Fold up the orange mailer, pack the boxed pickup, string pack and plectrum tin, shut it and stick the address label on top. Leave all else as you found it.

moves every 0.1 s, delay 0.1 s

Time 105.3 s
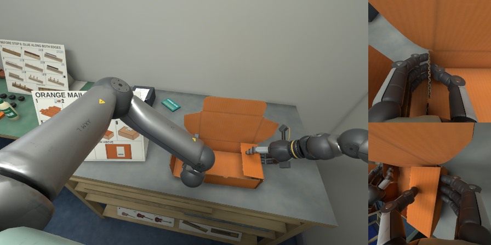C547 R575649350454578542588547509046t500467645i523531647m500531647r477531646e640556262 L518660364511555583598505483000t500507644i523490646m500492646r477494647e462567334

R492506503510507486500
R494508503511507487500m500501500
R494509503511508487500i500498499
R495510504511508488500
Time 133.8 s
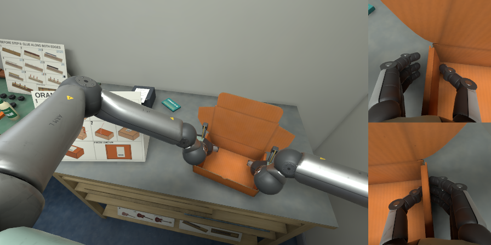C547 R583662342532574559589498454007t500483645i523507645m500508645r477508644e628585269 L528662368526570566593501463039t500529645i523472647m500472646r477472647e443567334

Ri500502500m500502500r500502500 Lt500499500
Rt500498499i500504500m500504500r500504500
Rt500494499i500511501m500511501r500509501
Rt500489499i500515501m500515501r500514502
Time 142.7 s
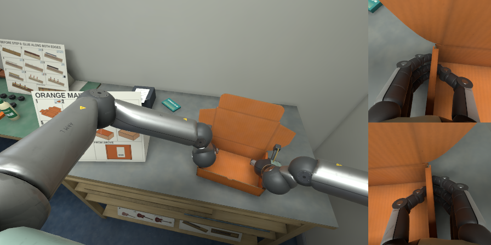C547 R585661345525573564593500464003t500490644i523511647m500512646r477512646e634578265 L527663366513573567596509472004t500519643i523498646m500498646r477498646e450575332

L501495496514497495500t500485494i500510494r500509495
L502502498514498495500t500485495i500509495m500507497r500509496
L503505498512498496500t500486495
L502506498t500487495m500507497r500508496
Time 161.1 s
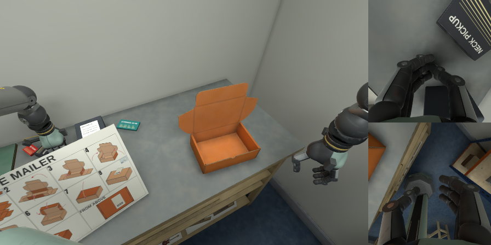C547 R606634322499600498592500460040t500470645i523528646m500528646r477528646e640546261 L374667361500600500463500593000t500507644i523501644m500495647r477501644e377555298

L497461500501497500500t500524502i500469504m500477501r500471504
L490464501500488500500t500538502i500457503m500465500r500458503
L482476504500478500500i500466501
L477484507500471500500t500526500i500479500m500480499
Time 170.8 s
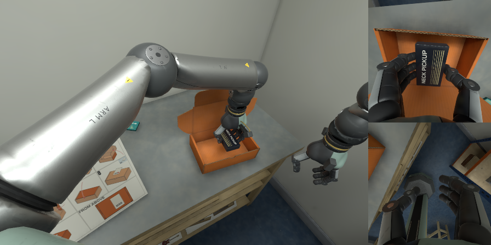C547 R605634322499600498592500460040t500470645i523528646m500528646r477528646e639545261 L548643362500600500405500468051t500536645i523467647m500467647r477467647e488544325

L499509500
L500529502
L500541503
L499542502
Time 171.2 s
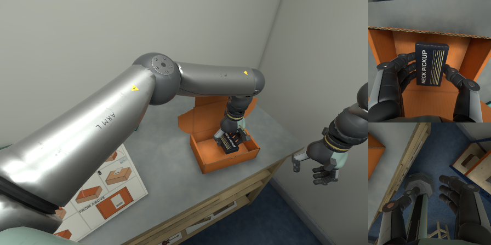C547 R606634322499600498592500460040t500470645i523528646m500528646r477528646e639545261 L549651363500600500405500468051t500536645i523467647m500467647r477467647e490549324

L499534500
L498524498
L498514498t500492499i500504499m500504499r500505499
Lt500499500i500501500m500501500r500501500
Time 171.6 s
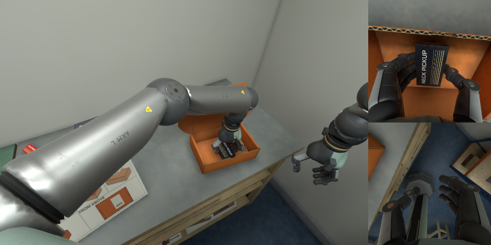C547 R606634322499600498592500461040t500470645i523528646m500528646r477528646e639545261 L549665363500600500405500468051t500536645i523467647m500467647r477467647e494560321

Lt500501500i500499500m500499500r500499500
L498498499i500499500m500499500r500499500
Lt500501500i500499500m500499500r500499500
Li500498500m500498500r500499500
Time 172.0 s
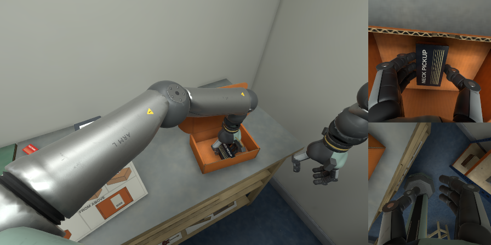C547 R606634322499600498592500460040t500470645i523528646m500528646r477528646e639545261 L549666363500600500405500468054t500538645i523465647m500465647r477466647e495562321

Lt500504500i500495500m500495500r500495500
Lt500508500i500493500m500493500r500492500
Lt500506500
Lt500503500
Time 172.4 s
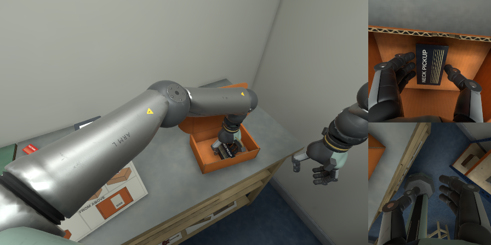C547 R606634322499600498592500460040t500470645i523528646m500528646r477528646e639545261 L549666363500600500405500468064t500542645i523460647m500460647r477460647e495562321

hold
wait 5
L496499499
L495499499
hold
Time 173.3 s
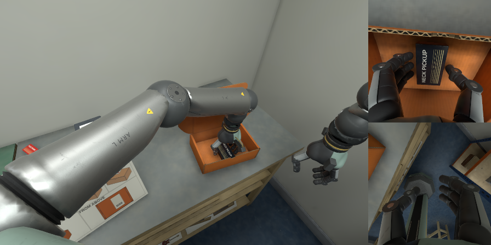C547 R606634322499600498592500460040t500470645i523528646m500528646r477528646e639545261 L549666363500600500405500468067t500544645i523458647m500458647r477458647e494562321

hold
L498495498
L498476497
L497456496t500502500i500498500m500498500r500498500e490467508
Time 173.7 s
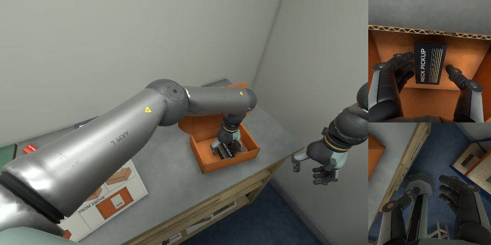C547 R606634322499600498592500461040t500470645i523528646m500528646r477528646e639545261 L548665363500600500405500468067t500544645i523458647m500458647r477458647e493561322

L494449495t500505500i500495500m500495500r500495500
L489452494i500495500m500495500
L474466490500500499500
L458481487500500497500
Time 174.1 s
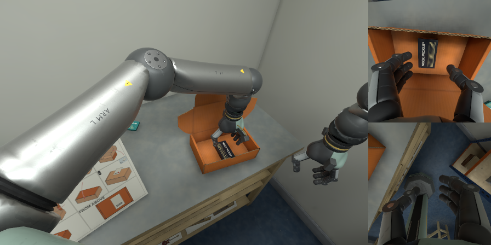C547 R606634322499600498592500460040t500470645i523528646m500528646r477528646e639545261 L547645362500600501405501468074t500547645i523455647m500455647r477454647e485545326

L449488485500500496500
L446491484500499496500e435490511
L446493484500497496500e437491505
L448494484500496496500e440495500
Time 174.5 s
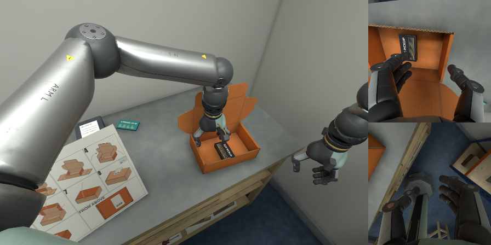C547 R606634322499600498592500461040t500470645i523528646m500528646r477528646e640545261 L527639356506600502406506468077t500548645i523454647m500454647r477453647e457538333

L448496485499495497500e443499496
L447497487497493498500e444500492
L446500490496490498500
L446504494496486499500
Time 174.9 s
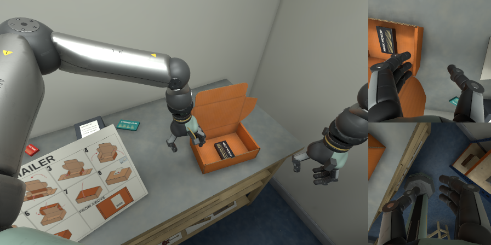C547 R606634322499600498592500460040t500470645i523528646m500528646r477528646e640545261 L504637350511599501409510460077t500548645i523454647m500454647r477453647e430537332

L448510502495482501500
L452514511494478503500
L457515522495477504500e487507495
L462514532498479504500
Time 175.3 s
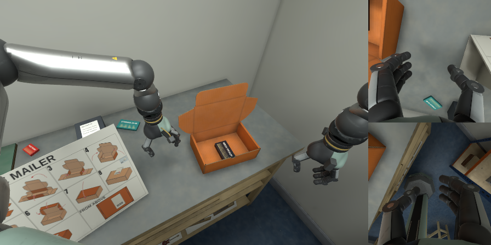C547 R606634322499600498592500460040t500470645i523528646m500528646r477528646e640545261 L482641351510599497423506436077t500548645i523454647m500454647r477453647e412541326

L466511537501483504500
L466509538502486503500
L466506539503487502500
L467504539503488502500
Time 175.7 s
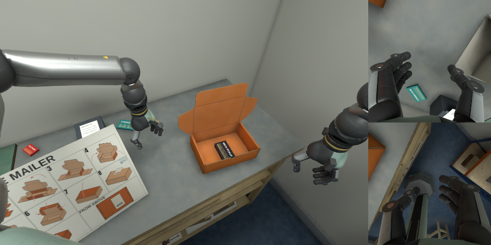C547 R606634322499600498592500460040t500470645i523528646m500528646r477528646e640545261 L465647366506600498443502418077t500548645i523454647m500454647r477453647e409544325

L467502540503488502500e510502505
L467501540502488502500e514501507
L466499541501487502500
L466499538500486502500
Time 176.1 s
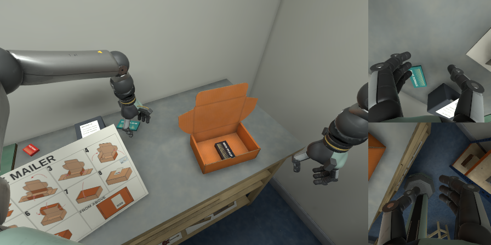C547 R606634322499600498592500460040t500470645i523528646m500528646r477528646e640546261 L451649385503600502460503409077t500548645i523454647m500454647r477453647e412545326

L469498534500486501500
L472498528499487501500
L477497523498489501500e540512513
L488497513e529508509
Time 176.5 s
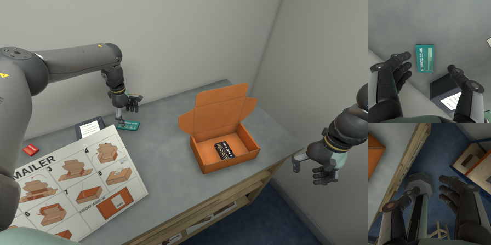C547 R606634322499600498592500461040t500470645i523528646m500528646r477528646e640546261 L437649400501600500479501402077t500548645i523454647m500454647r477453647e422549331

Le511503504
hold
hold
hold
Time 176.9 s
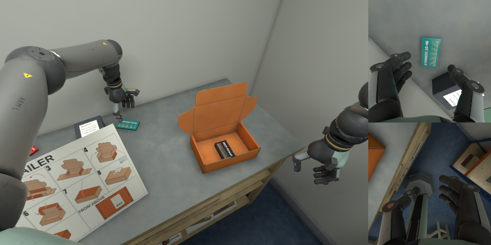C547 R606633322499600498592500460040t500470645i523528646m500528646r477528646e640545260 L433647404500600499484499401077t500548645i523454647m500454647r477453647e428549332

hold
L501500498
hold
hold
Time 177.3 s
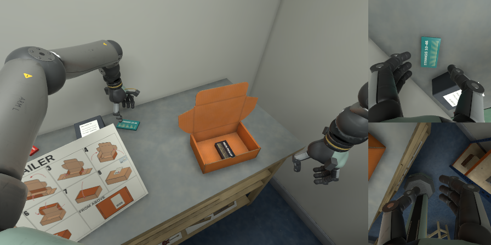C547 R606633322499600498592500460040t500470645i523528646m500528646r477528646e640545261 L434647404500600499484499401077t500548645i523454647m500454647r477453647e428550332

L499519497
L499538497
L500542497
L500535498
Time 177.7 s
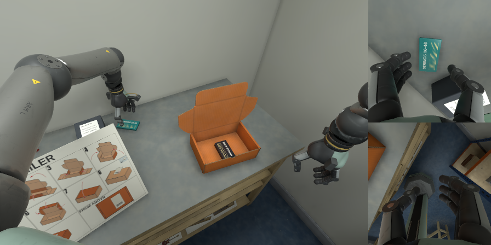C547 R606633322499600498592500460040t500470645i523528646m500528646r477528646e640545261 L433656404500600499484499401077t500548645i523453647m500454647r477453647e430556333

L500525498
L500516498
L500508497
Lt500498500i500501500m500501500r500501500
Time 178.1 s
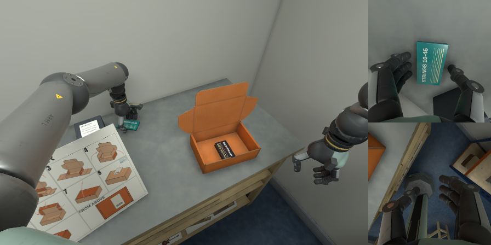C547 R606633322499600498592500461040t500470645i523528646m500528646r477528646e640545261 L433667404500600500484500401076t500548645i523454647m500454647r477454647e435565333

Lt500495500i500505500m500505500r500505500
hold
Li500505500m500505500r500505500
Li500505500m500505500r500505500
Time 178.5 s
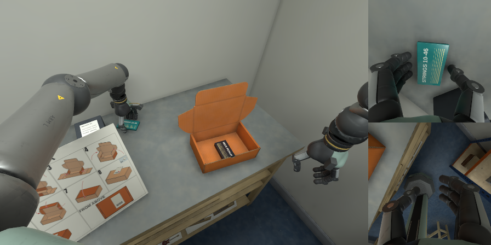C547 R606634322499600498592500460040t500470645i523528646m500528646r477528646e640545262 L433667405500600501484501401075t500548645i523455646m500455646r477455646e435565333

Li500505500m500505500r500505500
Lt500499500i500505500m500505500r500505500
Li500505500m500505500r500505500
Li500505500m500505500r500505500
Lt500499500i500505500m500505500r500505500
hold
Li500505500m500505500r500505500
Li500505501m500505501r500505501
L499506494499500500500i500505501m500505501
Lr500505500
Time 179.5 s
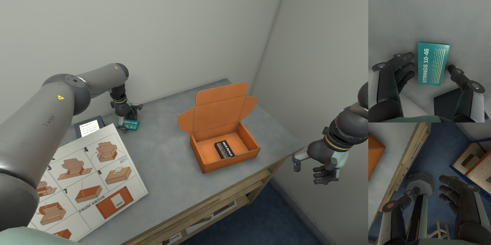C547 R606633322499600498592500460040t500470645i523528646m500528646r477528646e640545261 L433667405500600501484501401071t500549645i523460646m500460646r477460646e435565333

Li500505500m500505500r500505500
Lr500505500
Lr500505500
Li500505500m500505500r500505500
Li500505500m500505500
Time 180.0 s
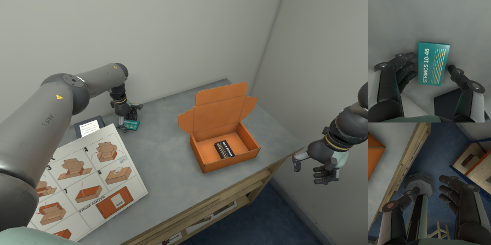C547 R606633322499600498592500460040t500470645i523528646m500528646r477528646e640545261 L433667405500600501484501401069t500549645i523463646m500462646r477464646e435565333

hold
Li500505500m500505500r500505500
Li500505500m500505500
hold
Li500505500m500505500r500505500
Lm500505500
Li500505500r500505500
Li500505500m500505500r500505500
hold
Li500505500m500505500r500505500
Li500505500m500505500r500505500
hold
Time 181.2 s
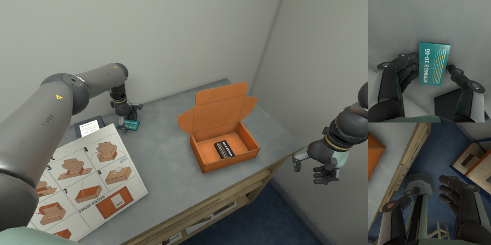C547 R606633322499600498592500460040t500470645i523528646m500528646r477528646e640545261 L433667405500600502484502401063t500549645i523468647m500467647r477469647e435565333

Li500505500m500505500r500505500
Li500505500m500505500r500505500
Li500505500m500505500r500505500
Li500505500m500505500r500505500
Li500505500m500505500r500505500
Li500505500m500505500r500505500
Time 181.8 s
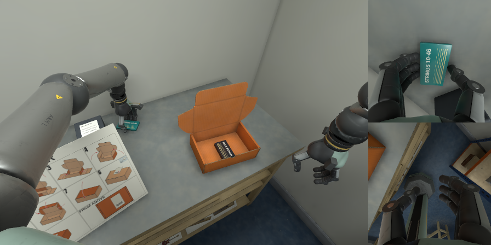C547 R606633322499600498592500460040t500470645i523528646m500528646r477528646e640545261 L433667405500600502484502401059t500549645i523472647m500471647r477472647e435565333

Li500505500m500505500r500505500
Li500505500m500505500r500505500
Li500505500m500505500r500505500
Li500505500m500505500r500505500
Li500505500m500505500r500505500
Li500506500m500501500r500506500
Li500501500r500501500
Lt500487499i500506498m500506498r500506498
Lt500476498i500511497m500511497r500511497
Lt500469495i500515495m500515495r500515495
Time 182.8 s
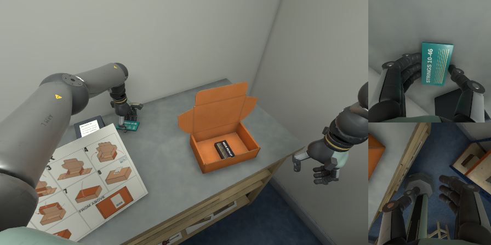C547 R606633322499600498592500460040t500470645i523528646m500528646r477528646e640545261 L433667405500600502484502401055t500548645i523475647m500475647r477475647e434565333

hold
Lt500471495i500516496m500516496r500516496
hold
Li500515496
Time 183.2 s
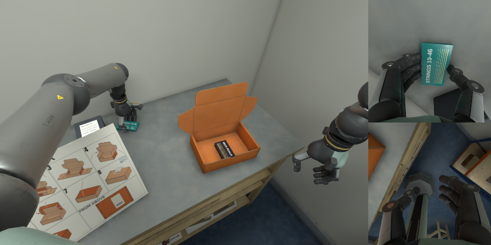C547 R606633322499600498592500460040t500470645i523528646m500528646r477528646e640545261 L433667405500600501484501401051t500546644i523476646m500476646r477477646e435565333

hold
hold
L499491494
L499475493
L502461491500502499500
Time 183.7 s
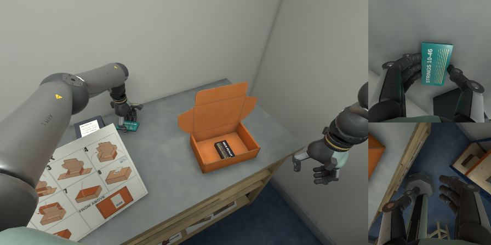C547 R606633322499600498592500460040t500470645i523528646m500528646r477528646e640545261 L433666404500600500484500401051t500546644i523476646m500477646r477477647e434564333

L509459484500505499500
L519467473500510499500
L528477464501514498500
L531481461501516498500e472481488
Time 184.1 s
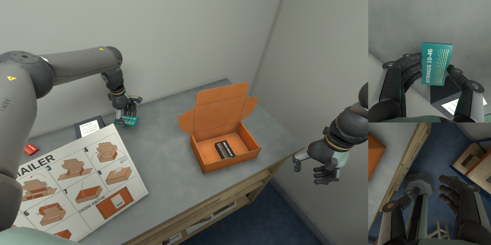C547 R606633321499600498592500460040t500470645i523528646m500528646r477528646e640545261 L438651398501600501476501403051t500546644i523476646m500477647r477477647e419550330

L532483461501517498500e478483489
L532484460502518498500e484488491
L531486459503519499500e487492492
L532486460505519500500e492490494
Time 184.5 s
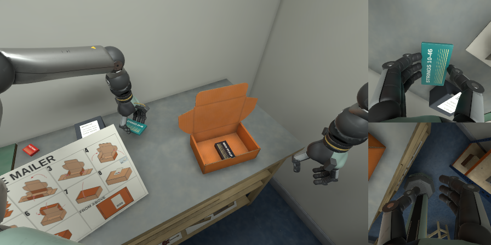C547 R606634322499600498592500460040t500470645i523528646m500528646r477528646e640545261 L452644381504600503452505413051t500546644i523476646m500477647r477477647e407543324

L533488459505520501500
L533491459506521502500
L535494461507521503500
L538497464506521504500
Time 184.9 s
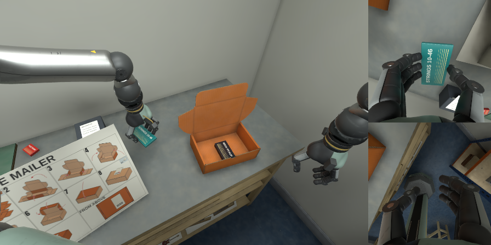C547 R606634322499600498592500460040t500470645i523528646m500528646r477528646e640545261 L467639363505599511427511432051t500546644i523476646m500477647r477477647e404539322

L542499468505520504500e534495516
L546501476502515503500e541495518
L549501484500510501500e545497517
L551501492497505499500e548502515
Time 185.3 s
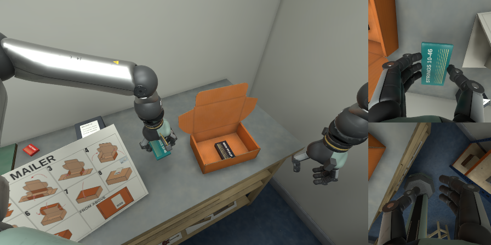C547 R606634322499600498592500460040t500470645i523528646m500528646r477528646e640545261 L485638350504598517411511456051t500546644i523476646m500477647r477477647e417537328

L550501499495502499500e547503512
L550501504494501499500e548506510
L551501508494501499500e549506507
L550501512494502499500e553505503
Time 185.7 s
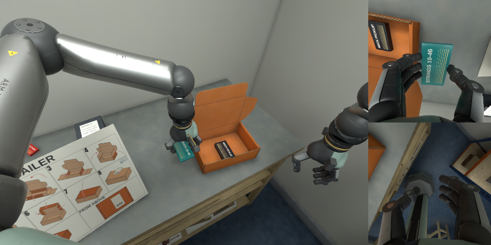C547 R606634322499600498592500460040t500470645i523528646m500528646r477528646e640545261 L508639349505599510409508460051t500546644i523476646m500477647r477477647e438538333

L549502514495502500500
L549502516497502501500
L549503517497503502500
L546505517498504503500
